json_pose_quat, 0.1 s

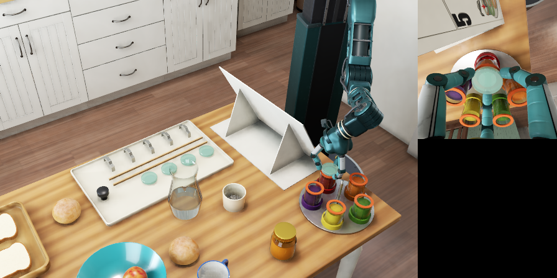R 517 -262 97, 0 0 -100, 49 87 0, 51, tips 0 -33 152, 29 17 152, -29 17 152. Base. Camera 1477 -924 1155, -74 19 -65, 25 97 0
{"arm": {"position": [0.517, -0.262, 0.097], "rotation": [0.001, -0.253, -0.967, 0.000], "gripper": 0.051, "thumb": [0.000, -0.033, 0.152], "index": [0.029, 0.017, 0.152], "middle": [-0.029, 0.017, 0.152]}, "base": [0.000, 0.000, 0.000]}

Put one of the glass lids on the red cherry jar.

{"arm": {"position": [0.516, -0.262, 0.087], "gripper": 0.036, "thumb": [0.000, -0.026, 0.150], "index": [0.019, 0.015, 0.149], "middle": [-0.016, 0.009, 0.147]}}
